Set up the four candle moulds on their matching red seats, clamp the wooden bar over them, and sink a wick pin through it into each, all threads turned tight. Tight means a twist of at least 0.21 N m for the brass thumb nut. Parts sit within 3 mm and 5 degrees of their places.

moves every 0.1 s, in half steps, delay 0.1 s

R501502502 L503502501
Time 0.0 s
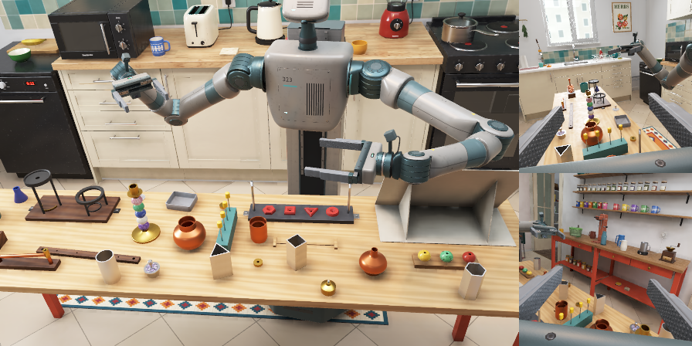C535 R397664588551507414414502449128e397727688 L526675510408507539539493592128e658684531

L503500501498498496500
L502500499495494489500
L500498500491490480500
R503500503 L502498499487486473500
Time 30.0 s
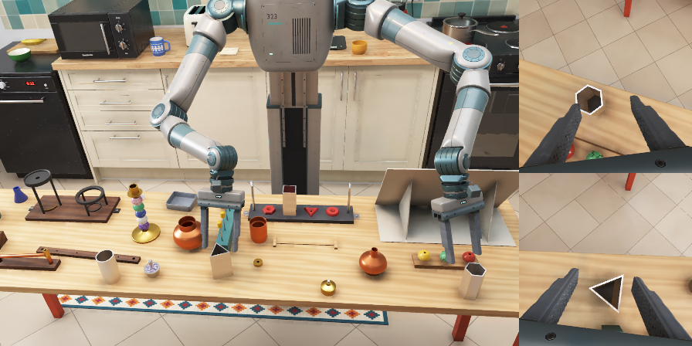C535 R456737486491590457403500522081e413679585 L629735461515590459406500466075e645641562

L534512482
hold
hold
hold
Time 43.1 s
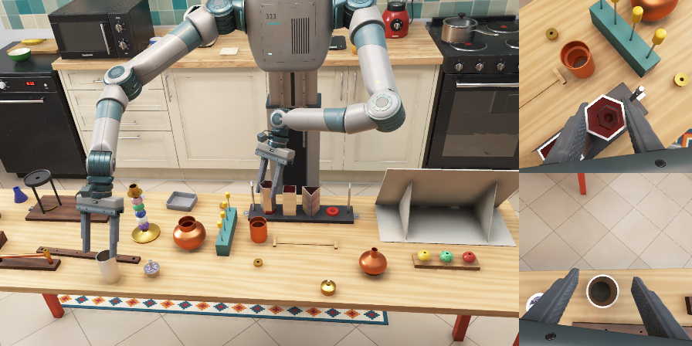C535 R366737487488589456404500527080e378651598 L490743556473590465420499559048e584664548

L503518503499500498500
L503524503
R503500501 L503522503
L503520503
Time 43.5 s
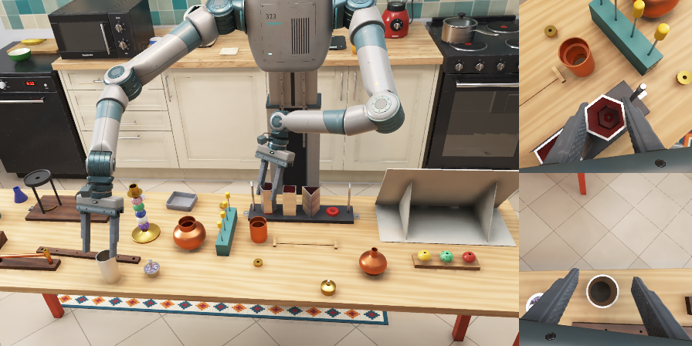C535 R366737487488589456404500527080e378651598 L491746556474590465420500559048e584666549

L503516501
hold
L501506502
hold
hold
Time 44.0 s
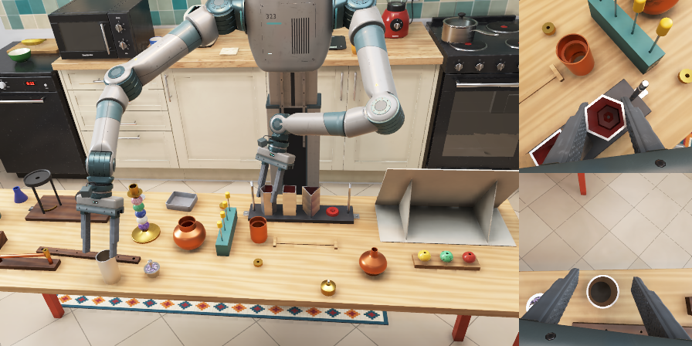C535 R367737487488589456404500527080e378651598 L491748556474590465420500559048e584667549

L503500501
hold
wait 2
R503518503500502500500 L501504502500500500510
R503540503
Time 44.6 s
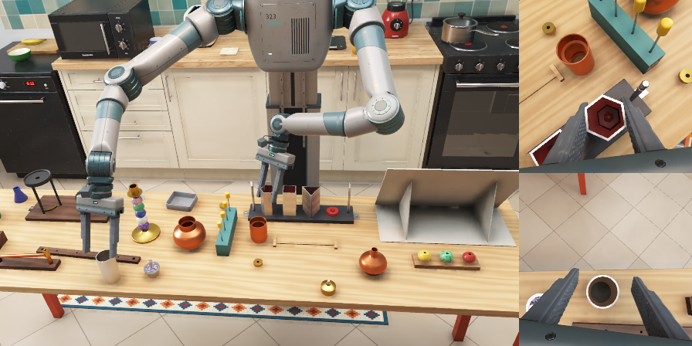C535 R366737487488589456404500527080e379651598 L491748556474590465420500559048e584667549

R505562502
R503568501 L503498501
R503560503 L503478501
R502546504498500501460 L503450501
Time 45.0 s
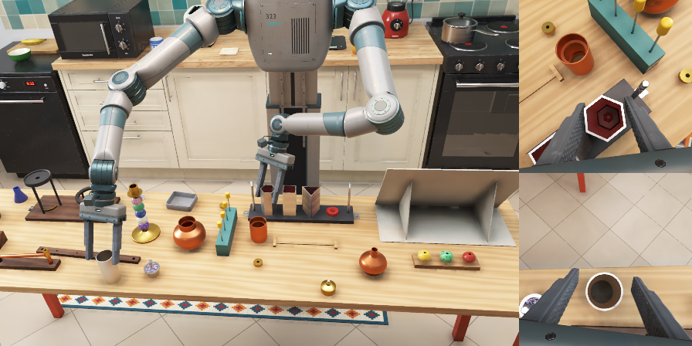C535 R367746487488589456404500528080e382656596 L491748556474590465420500559058e584667549

R503526503498500501460 L503416501e501444473
R501512502500500500460 L507390501e502424466
R503504501500500500460 L524378495499498498500e510412464
R503504501500500500490 L543380489497496495500e524408467
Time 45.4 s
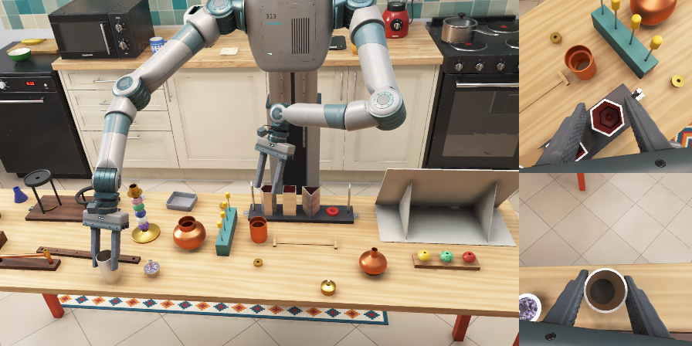C535 R367752487488589456404501528052e385659595 L491732556474590465420500559058e585656545

R503504501501500502490 L572394480498496492500e550410475
R503504501501500502490 L594408474498496490500e573410482
L609420469499496489500e591412491
L615428468499496489500e601414499
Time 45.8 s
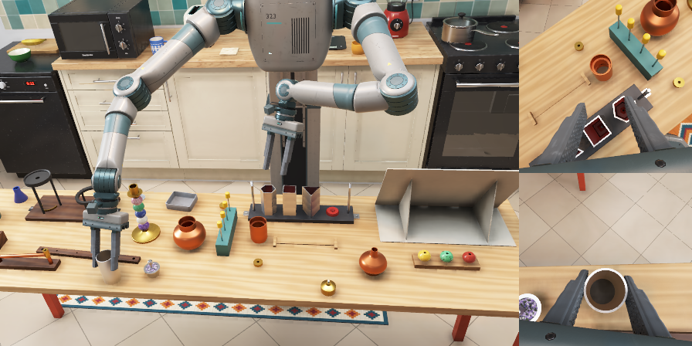C535 R367752487488589456404500528052e385659595 L504714552479590463418504558058e596642541

R501504502500500500500 L617432468499496489500e607414508
L619436467498496490500e610416517
L619436467498494490500
L621438466498494490500
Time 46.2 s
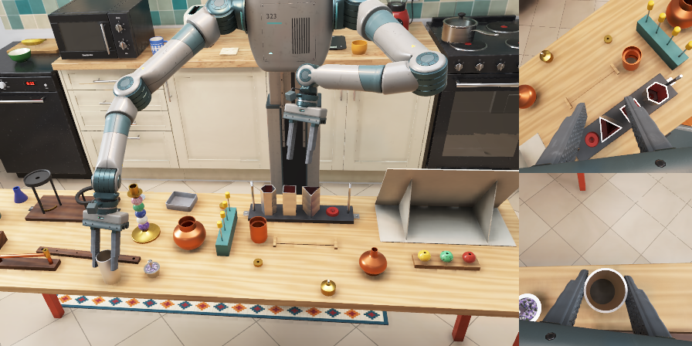C535 R367752487488589456404501528052e385659595 L524701546485591462417510556058e616629544

L624440467499494489500
L624442467499496489500e616430556
L624444467499496489500e614432566
L623444465498496490500e612436574
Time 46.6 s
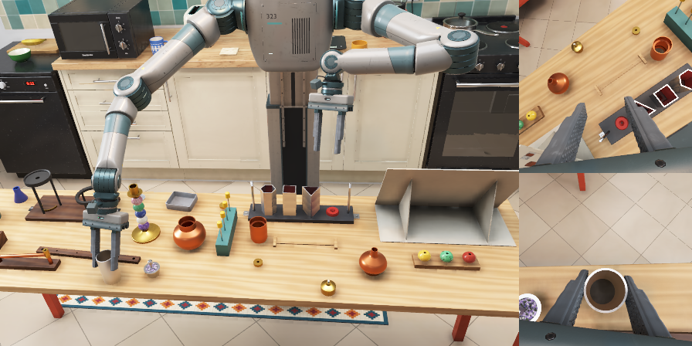C535 R367752487488589456404501528052e385659595 L543691541490591461417514553058e632621551

L624446467498496490500
L625448464498496490500
L625452466498494490500
L625452466498494490500
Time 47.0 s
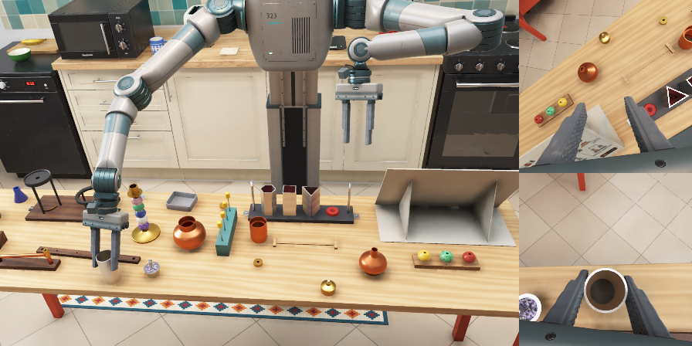C535 R367752487488589456404501528052e385659595 L568680534497591459416520551058e656611569

L624456467498494490500e574478589
L617458468498496490500e563480583
L596468473498496492500
L570476481499498494500
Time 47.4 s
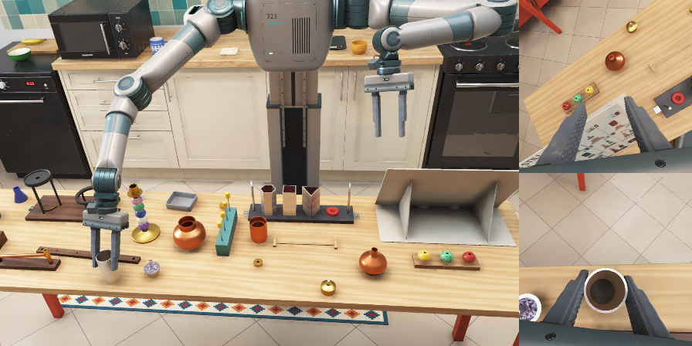C535 R367752487488589456404501528052e385659595 L589672528503591458416525548058e668609584

L540488490
L518496496
hold
hold
